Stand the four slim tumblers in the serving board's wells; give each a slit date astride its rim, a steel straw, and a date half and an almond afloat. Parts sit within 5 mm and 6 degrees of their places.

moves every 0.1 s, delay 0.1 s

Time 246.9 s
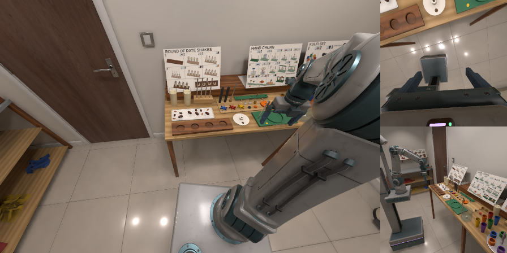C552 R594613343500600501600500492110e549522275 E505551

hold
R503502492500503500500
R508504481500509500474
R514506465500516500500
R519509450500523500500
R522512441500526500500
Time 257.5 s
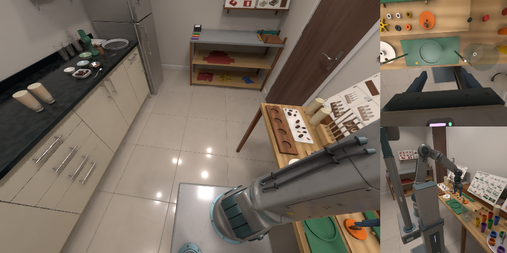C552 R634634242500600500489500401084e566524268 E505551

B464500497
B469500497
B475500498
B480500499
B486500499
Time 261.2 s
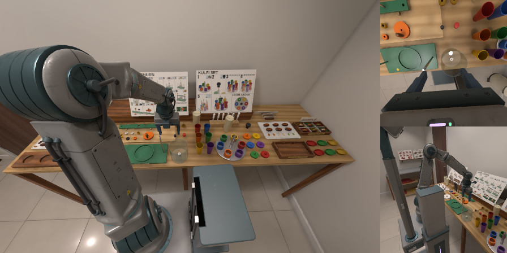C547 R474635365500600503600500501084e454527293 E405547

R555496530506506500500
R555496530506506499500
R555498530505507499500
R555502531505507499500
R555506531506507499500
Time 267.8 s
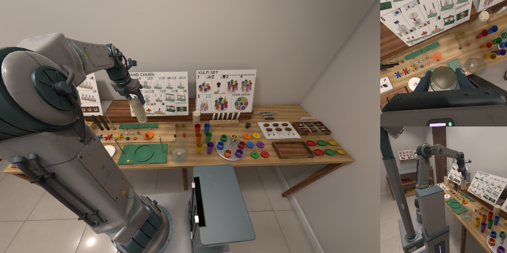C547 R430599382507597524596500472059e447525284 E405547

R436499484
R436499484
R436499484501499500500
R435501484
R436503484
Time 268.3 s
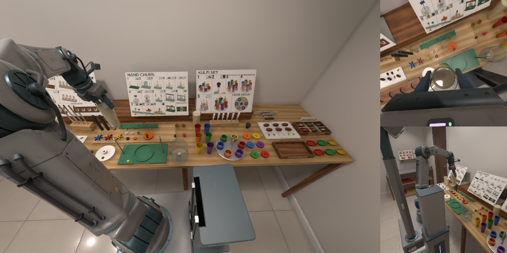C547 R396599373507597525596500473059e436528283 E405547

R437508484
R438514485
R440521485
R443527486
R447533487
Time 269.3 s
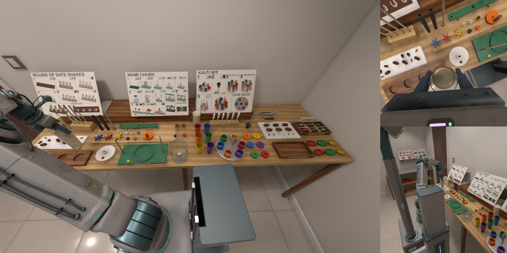C547 R337630359507597525596500472059e398551287 E405547

R473533493
R483521495
R493508498
hold
hold
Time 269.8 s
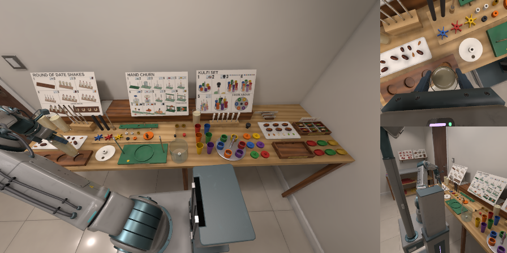C547 R327643356507597525596500473059e388562288 E405547

hold
R500498500
R501503500
R503511499
R503516498
R502516498
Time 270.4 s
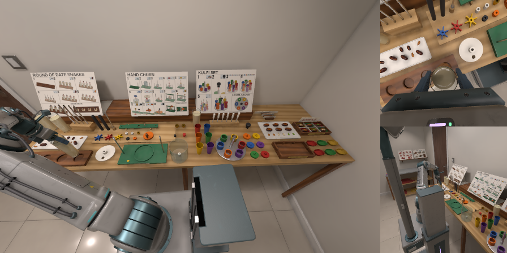C547 R327646356507597525596500473059e388563288 E405547

R501513498
R501510499
R501508500
R501506500
R500504500
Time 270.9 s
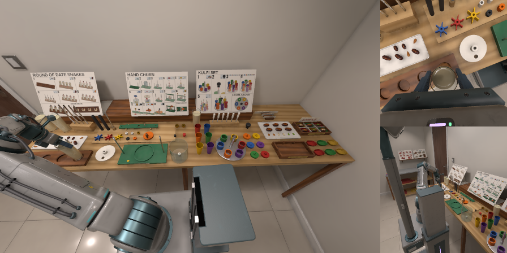C547 R328653355507597525596500473059e387565288 E405547

hold
R500500500500500500519
hold
hold
hold
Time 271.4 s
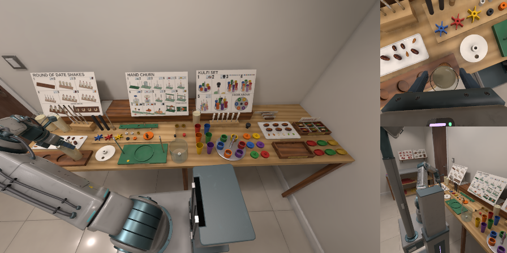C547 R328654356507597524596500473078e386566289 E405547

hold
hold
R500487500
R503473501
R518465506
R535466512499499500500
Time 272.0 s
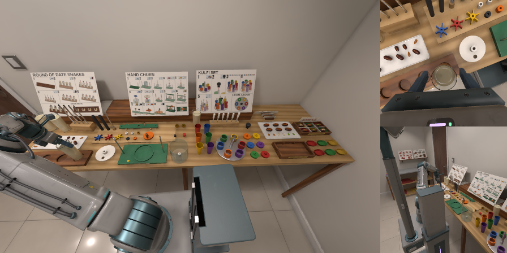C547 R328649356507597525596500473078e388563288 E405547

R549472519498499501500
R557479521497499501506
R561484522497499500500
R561487522497498500500
R561491522
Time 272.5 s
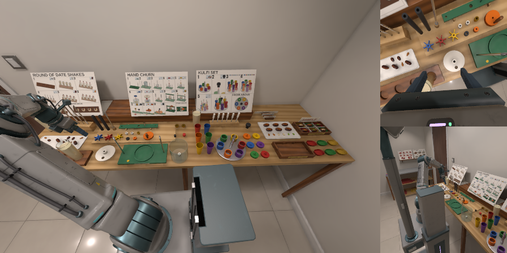C547 R353635365505598521597500475084e404547290 E405547

R561494522497499500500
R562497523497499500500
R562499523497499500500
R562500523498499501500
R561502522498499501500
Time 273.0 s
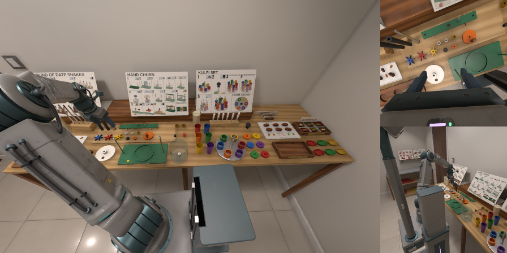C547 R386633377504598517597500477084e420538296 E405547

R562503523497499500500
R562504523497499500500
R561504522497498500500
R561504522498498500500
R561505523498499500500
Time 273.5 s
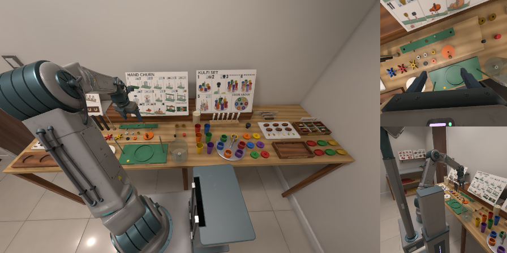C547 R419634390503599512598500480084e432537305 E405547

R562505523498499501500
R562505522497499501500
R562505522497499500500
R561506523498499500500
R562506523498499500500
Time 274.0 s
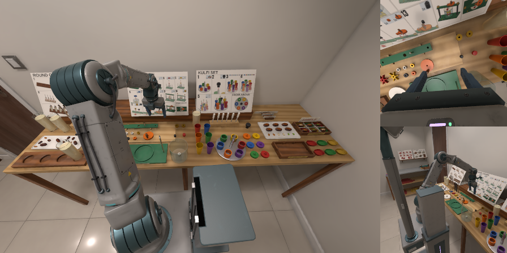C547 R452637402501600508598500482084e443541318 E405547

R562506522498499500500
R562506522498498500500
R561506523498498501500
R561505523498499501500
R559505522498499500500
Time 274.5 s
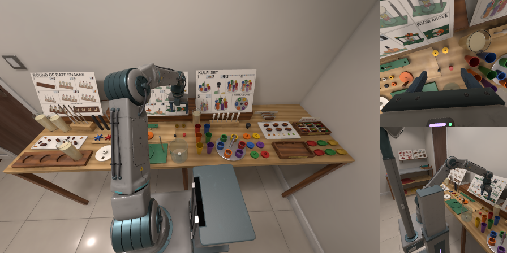C547 R482640413501600504599500485084e459552334 E405547

R554505520498499500500
R541504515
R527503509499499500500
R512501504
hold
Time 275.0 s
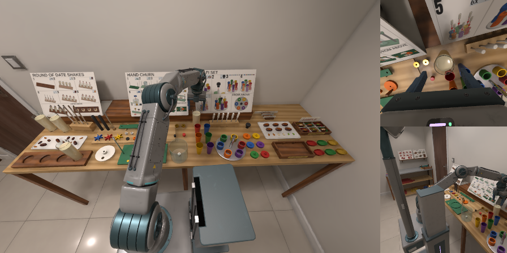C547 R510642423499600500599501487084e475568345 E405547

hold
hold
hold
R499509504
R497518507
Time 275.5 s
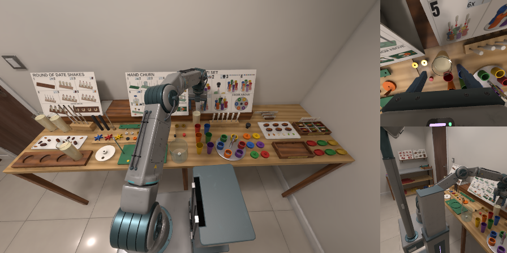C547 R511643424500600500599500487084e476569345 E405547

R497524506
R499524502
R500522499
R500519499
R500511500
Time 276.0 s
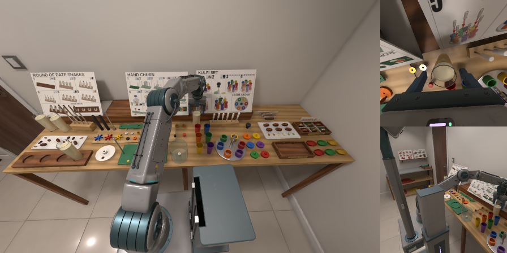C547 R510654426500600500599500487084e476574348 E405547

R500504500500500500494
hold
R500499499500500500494
hold
R500500500500500500494
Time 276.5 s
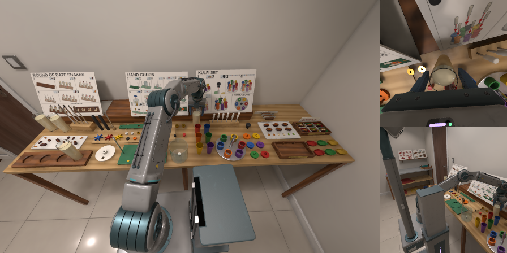C547 R510657426500600500599500487073e476575348 E405547

hold
R500500500500500500494
hold
R500499500500500500494
R500500500
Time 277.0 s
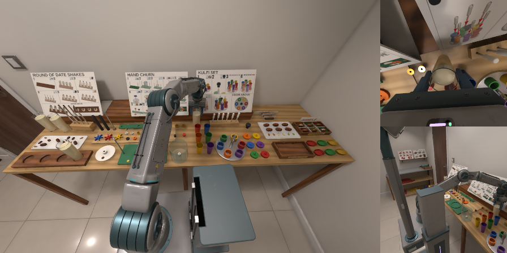C547 R510657426500600500599500487061e476575348 E405547

hold
hold
R500487500500500500494
R499473500
R498453498
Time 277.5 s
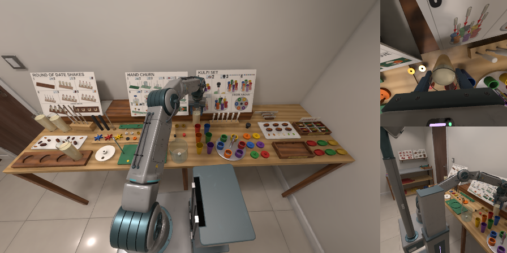C547 R510654425500600499599500487059e476574348 E405547

R496440495
R491435492
R487436489
R484437486500499500500
R483438483
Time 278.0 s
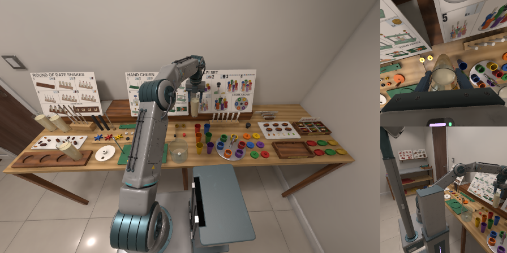C547 R506623422500600500599500487059e474563341 E405547

R478441480
R472446476500499500500
R465456469
R460465463
R456477459500499500500
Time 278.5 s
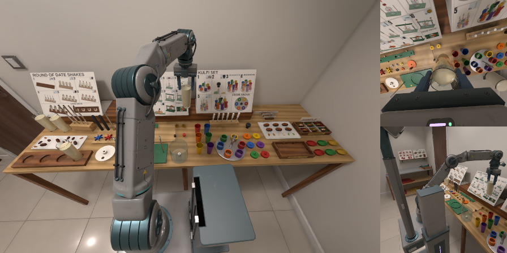C547 R491596409500600500599500489059e466546327 E405547

R453488458
R451498457
R452503456
R453507456500499500500
R453510457
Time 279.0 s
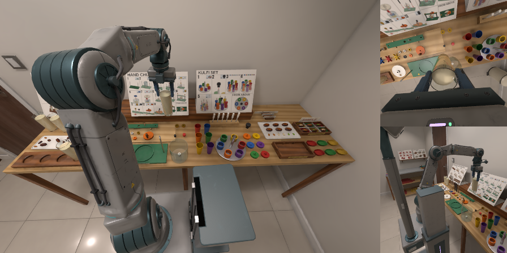C547 R466593386500600500599500490059e456530301 E405547

R452514458
R453517459499499500500
R457519461
R461518464
R470514473500499501500
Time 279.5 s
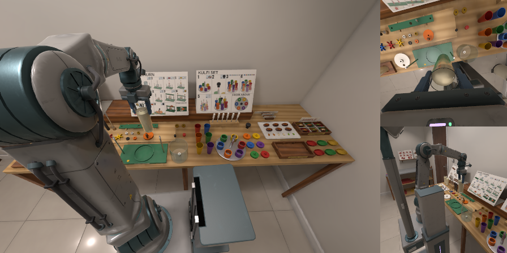C547 R442603364501600500600499491059e457524281 E405547

R481509483
R492503492
R498500498
hold
hold
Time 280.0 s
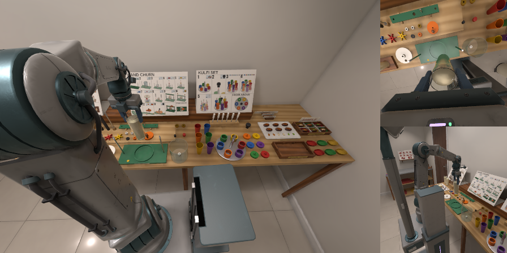C547 R435606358500600500600500492059e458523276 E405547

hold
hold
B504500500
B511500499
B520500499
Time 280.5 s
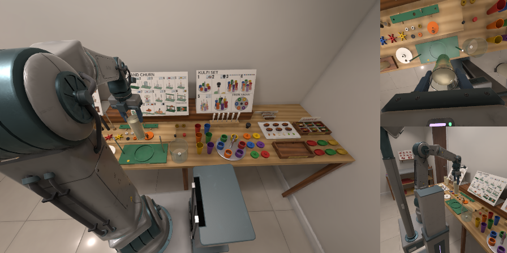C547 R435606358500600500600500492059e457523276 E405547

R498499499 B527500499
B535500499
B542500498
B549500497
B554500497
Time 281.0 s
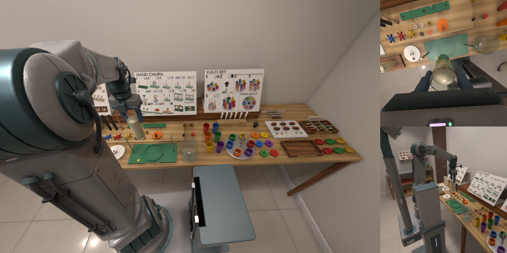C547 R435606358500600500600500492059e457523276 E405547

B559500496
B564500496
B567500496
B570500496
B572500496
